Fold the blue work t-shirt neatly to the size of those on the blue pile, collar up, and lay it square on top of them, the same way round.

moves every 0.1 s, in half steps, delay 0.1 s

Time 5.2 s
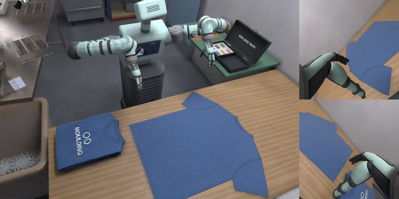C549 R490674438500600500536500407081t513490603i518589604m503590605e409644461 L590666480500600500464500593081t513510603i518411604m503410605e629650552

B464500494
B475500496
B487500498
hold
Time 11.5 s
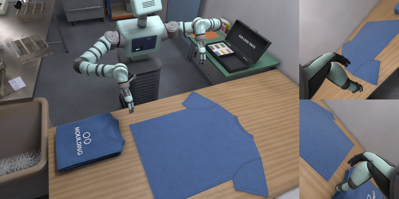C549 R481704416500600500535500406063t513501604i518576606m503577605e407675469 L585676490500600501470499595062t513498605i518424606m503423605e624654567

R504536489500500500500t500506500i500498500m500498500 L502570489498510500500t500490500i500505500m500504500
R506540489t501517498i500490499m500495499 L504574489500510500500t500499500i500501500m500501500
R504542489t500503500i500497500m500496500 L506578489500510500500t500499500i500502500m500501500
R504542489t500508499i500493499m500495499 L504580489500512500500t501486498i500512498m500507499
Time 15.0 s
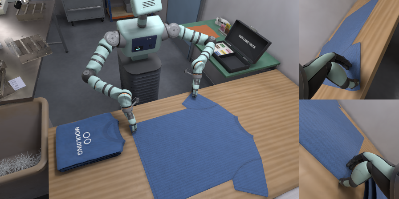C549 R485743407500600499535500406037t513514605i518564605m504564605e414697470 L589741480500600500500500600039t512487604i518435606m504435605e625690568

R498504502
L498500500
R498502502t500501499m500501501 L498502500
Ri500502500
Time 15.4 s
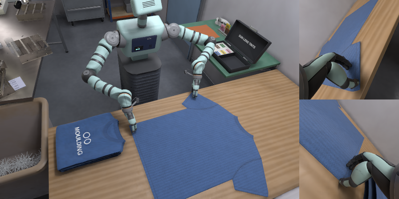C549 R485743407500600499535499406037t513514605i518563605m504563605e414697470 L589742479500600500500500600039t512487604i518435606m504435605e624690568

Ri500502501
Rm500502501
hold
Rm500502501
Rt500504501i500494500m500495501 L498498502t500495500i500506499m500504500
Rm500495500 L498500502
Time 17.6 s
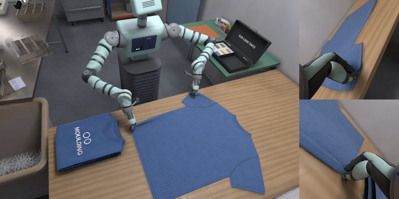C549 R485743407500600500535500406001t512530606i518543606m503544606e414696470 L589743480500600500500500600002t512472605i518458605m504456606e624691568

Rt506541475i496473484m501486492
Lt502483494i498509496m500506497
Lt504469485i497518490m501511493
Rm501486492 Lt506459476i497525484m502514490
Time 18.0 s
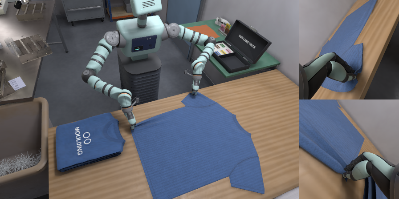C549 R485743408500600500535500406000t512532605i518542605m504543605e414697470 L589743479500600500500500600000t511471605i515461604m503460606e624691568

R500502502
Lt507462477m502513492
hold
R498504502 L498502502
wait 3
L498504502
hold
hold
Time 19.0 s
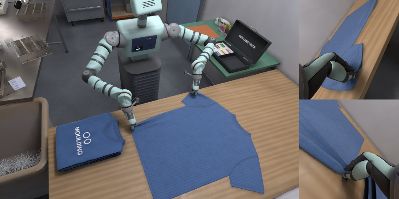C549 R485743408500600500535500406000t511532605i518542605m503543605e414697470 L589743480500600500500500600000t512469604i518462604m503461605e624691568

L500502502
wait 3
L498504500
hold
hold
R498502500
hold
hold
R498492502 L499490504
R497480505 L497476509500498502500
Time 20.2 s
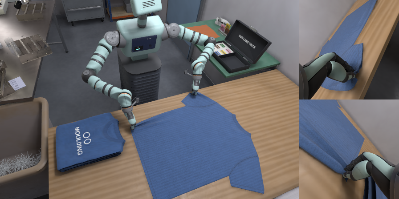C549 R485743408500600500535500406000t511532605i518542605m503543605e414697470 L589743480500600500500500600000t512469604i518462604m503462605e624691568

R494470509 L496466511
R493466516 L495464517
R492468524 L492468524502500500500
R489472528 L489474528506502499500
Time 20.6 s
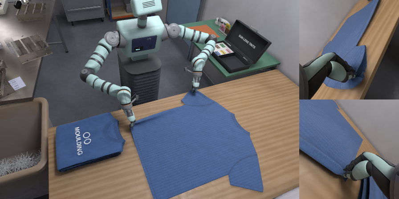C549 R484737410500600500535500406000t511533605i518541605m503543605e412694470 L588737482500600500499500600000t512469604i518462604m503462605e625687570

R488478533 L487480531508504501500
R486484535 L487486531508504501500
R486488535 L487490531508502501500
R487492531 L489494528508502501500
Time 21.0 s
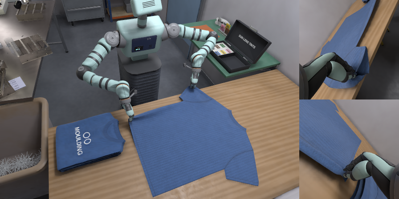C549 R481733417500600500535500406000t511533605i518541605m503543605e406691472 L586733489500600506501494600000t512468604i518462604m503462605e626682572

R493494518 L493496518
hold
L500498500502500500500
hold
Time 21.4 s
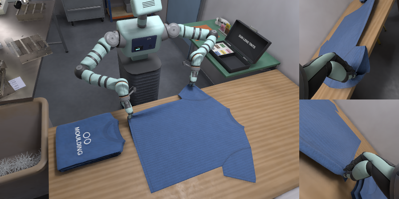C549 R480733420500600500535500406000t511533605i518541605m503543605e404690473 L585733492499600508502492600000t512468604i518462604m503462605e626680573

R498498502
hold
hold
hold
hold
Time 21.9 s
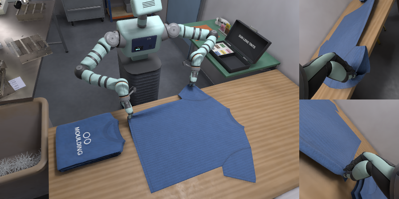C549 R480733420500600500535500406000t511533605i518541605m503543605e404690473 L585733491500600509502491600000t512468604i518462604m503462605e626680573

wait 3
R496496513 L494496513502502500500
R492494524 L490494524506502499500
R487492531 L488492533510502498500
R484492535 L484490537514502499500
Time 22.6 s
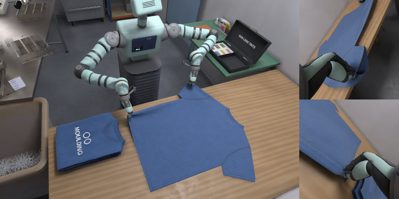C549 R479732422500600500535500406000t511533605i518541605m503543605e402690474 L584733494500599511503489599000t512468604i518461604m503462605e627679574

R485492541 L485490541514502499500
R483492544 L483490544516502499500
R482490546 L482490546516502499500
R482492548 L482490548516502499500
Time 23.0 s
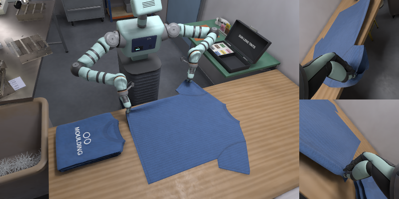C549 R476731430500600500535500406000t511533605i518541605m503543605e397687477 L580731503501598521505478598000t512468604i518461604m503462605e627675575

R482492548 L480490548518504499500
R483490544 L482490546518504499500
R485492539502502500500 L485490541514502499500
R486492537 L484492537514502499500t506463478
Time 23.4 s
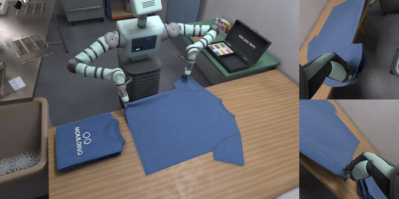C549 R472730440500600500535500406000t511533605i518541605m503543605e391684481 L577729513503594533507467594000t512468604i518461604m503462605e627671576

R488492533 L488492533512502500500
R490494526 L490494526510500498500
R495496517 L495496515506500499500
hold
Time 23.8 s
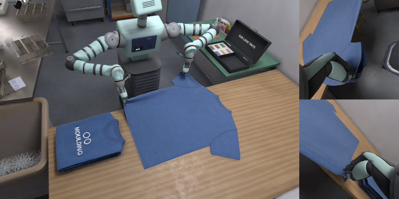C549 R470729447500600500534500406000t511533605i518541605m503543605e388681483 L574728520504591541507459591000t512468604i518461604m503462605e627669576

Li496524484
hold
hold
hold
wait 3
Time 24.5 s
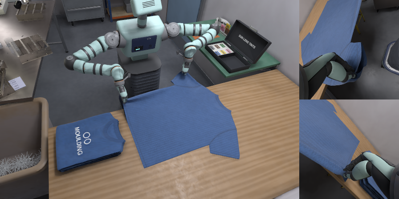C549 R470729448500600501534501406000t511533605i518541605m503543605e388681483 L574728521504591542507458590000t512468604i518461604m503462605e627669576

R500496498 L501486496
R501496496502500502500 L504474487498498500500
R501496494504500501500 L507466481496498501500
R501496494504498501500 L508464476496498501500
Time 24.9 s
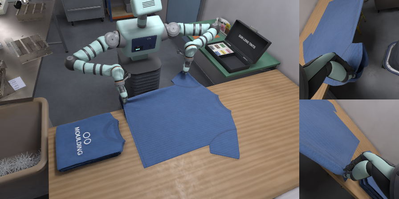C549 R470729447500600502534502406000t511533605i518541605m503543605e388681483 L574725519503591541507459591000t512468604i518461604m503462605e627668575

R503496493505498503500 L510464474498496500500
R503496491505500503500 L511464472498496500500
R504496491507500503500 L512464467496496499500
R504498491509500503500 L514464463496496499500
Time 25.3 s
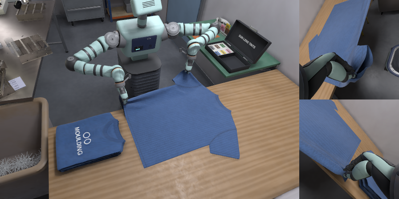C549 R471729445498600506535506407000t511533605i518541605m503543605e390681481 L577717512502592539504461592000t512468604i518461604m503462605e626666573

R504496489509500503500 L515464461496496501500
R504496487507500503500 L517466456496496501500
R504498487509500503500 L520466452494496499500
R504498487511500504500 L519466448494496499500
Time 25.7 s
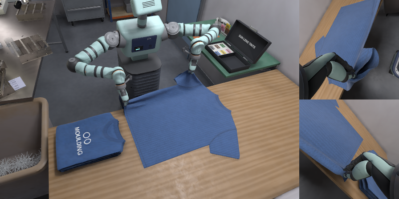C549 R472729442495599512535513407000t510533605i518541605m503543605e393682479 L580710502500593537502463593000t512468604i518461604m503462605e626665568

R504498487509500504500 L520468444494496499500
R506498487509500504500 L522470441494496499500
R505498485511500504500 L524474439496494499500
R505498485511500504500 L524482439496494499500
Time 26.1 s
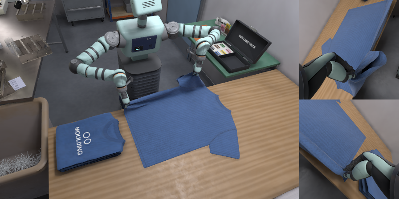C549 R473729439492598520534522409000t510533605i518541605m503543605e396682476 L585704489499594533499467594000t512468604i518461604m503462605e624666560

R503500485511500504500 L524492439494496499500
R505502485511500504500 L524502439492496499500
R507502484511500504500 L524514439494494499500
R507504484511500504500 L524524439494494499500
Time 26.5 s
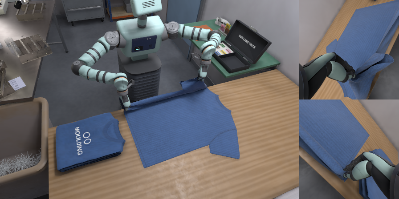C549 R474730435489595529534531411000t510533605i518541605m503543605e401682473 L591703474498595530495470595000t512468604i518461604m503462605e622668551

R505506483509500504500 L524530439493494497500
R505506483509500503500 L522536441493494497500
R505506485509500503500 L519538448494496499500
R506506489509500503500 L518538452492496499500
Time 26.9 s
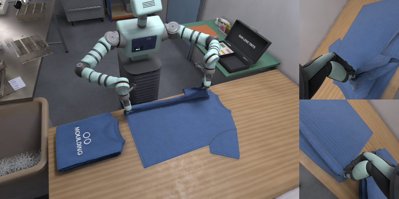C549 R476732432486592537533539414000t510533605i518541605m503543605e406684470 L596711461497596527491473596000t512468604i518461604m503462605e618674542

R506506489507500503500 L517538456491496497500
R504508489505500503500 L515538461493496497500
R502506489505500503500 L514540465
R503506491504500501500 L512540467494498499500
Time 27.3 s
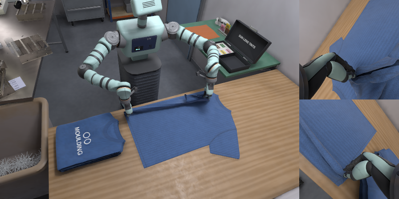C549 R477734429484589542532545416000t510533605i518541605m503543605e411685468 L600719451497597523488477597000t512468604i518461604m503462605e614680536

R505506493504500501500 L509540472494498499500
R503506493504500501500 L510540476494498499500
R503506493502500502500 L510538478
R503506495502500502500 L507534481496498499500
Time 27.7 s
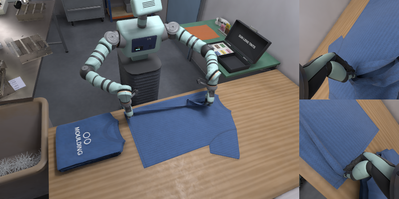C549 R477736427483588545531548418000t510533605i518541605m503543605e414686467 L602729444497598520487480597000t512468604i518461604m503462605e610685532

R501506496 L505532483496498499500
R499504496 L504528487
R500500498500500500500 L501514496498500498500
L502502502
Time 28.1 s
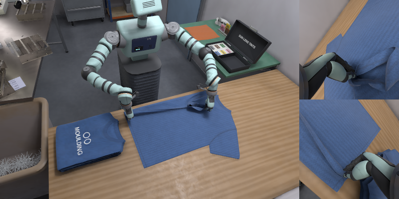C549 R478737425483587546531549419000t510533605i518541605m503543605e416687467 L603736440497598518486482597000t512468604i518461604m503462605e607689529

hold
L498496502
hold
hold
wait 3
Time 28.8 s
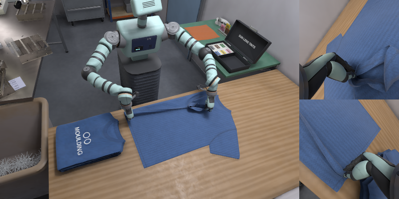C549 R478737425483587546531549419000t510533605i518541605m503543605e416687467 L604736440498598517486482597000t512468604i518461604m503462605e607690529

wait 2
R500498500 L500498500502498502500
R501500496502502502500 L502500498506498501500
R503500493 L503502493511498502500
R504498491 L503504493513496502500
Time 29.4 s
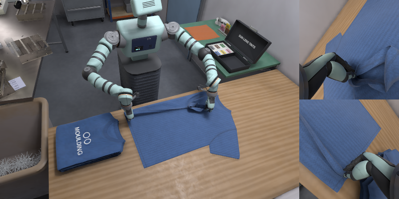C549 R478738424483586547530550419000t510533605i518541605m503543605e417687466 L604737439497598521485479597000t512468604i518461604m503462605e605689527

R503498491 L501504494513496502500
R503500493 L501502494513496502500
R503500493 L501502496510498500500
R503498495 L502500498508498501500
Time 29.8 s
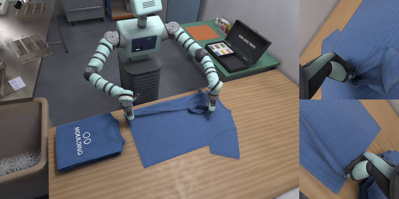C549 R479738422482586547530550419000t510533605i518541605m503543605e420687466 L604738437494595530483469594000t512468604i518461604m503462605e599688521

R502498498
hold
hold
hold
R498496502
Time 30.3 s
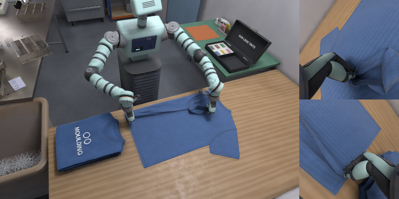C549 R480739421483586547530550419000t510533605i518541605m503543605e421688465 L605739437493594533483467593000t512468604i518461604m503462605e595686517

hold
L497496507
hold
L499496506
hold
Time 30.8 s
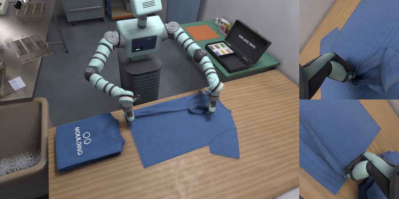C549 R479739421483586547530550419000t510533605i518541605m503543605e421688466 L605739437494594533483467593000t512468604i518461604m503462605e595687518

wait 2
Rt508538477 Lt506464479i496524485m502511493
R500496502t506527486i498485492m501494496 L498496502502500500500t504475488i498513493m501503497
Rt503502497i500506499m500510499 L500496502t501500498i500491500m500486500
R500496500t502484500i500519501m500518500 Lt500518500i501476501m500476501
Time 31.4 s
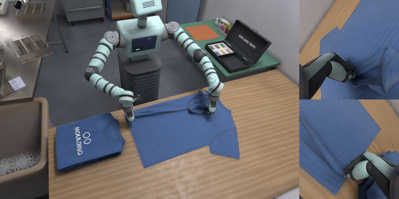C549 R480738421483586547530550419000t510533604i518542605m503544605e421688465 L605739437493594534483466592000t512468604i518461605m503461605e595686517

Rt503479500i499522500 L498496502t501521500i500473500m500478500
R502494500t502479500i499520499m500515500 L498496502t501520501i499478500m501483500
Rt501490500i500509499m500507500 L498496502t500509500i499491500m500492500
Rt500497500i500502500 L500496502i500498500
